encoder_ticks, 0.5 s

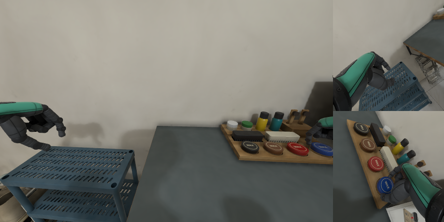R joints 86 62 -46 55 95 -85 -50, 604 -491 43, 0 -1 -100, 76 64 -1, 33, tips 14 13 124, 15 77 125, 7 45 63, -10 43 56, -22 42 51. L joints 90 112 -49 132 104 -55 19, 432 328 159, 23 -15 -96, -95 16 -25, 14, tips 15 -26 124, 15 -68 125, 6 -43 74, -10 -40 66, -21 -39 60. Torso joints 159. Base. Head 6 10. Camera 203 10 343, 91 10 -40, 10 -99 -2
3030,2751,1522,2677,3129,1085,1474,33,14,13,124,15,77,125,7,45,63,-10,43,56,-22,42,51,3067,3318,1485,3554,3226,1424,2267,14,15,-26,124,15,-68,125,6,-43,74,-10,-40,66,-21,-39,60,159,0,0,2048,2116,2162

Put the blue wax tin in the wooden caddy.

3022,2753,1524,2680,3131,1091,1473,37,15,9,124,15,81,125,7,45,63,-10,44,55,-21,42,52,3067,3317,1486,3554,3226,1424,2267,14,15,-26,124,15,-68,125,6,-43,74,-10,-40,66,-21,-39,60,159,0,0,2048,2116,2162
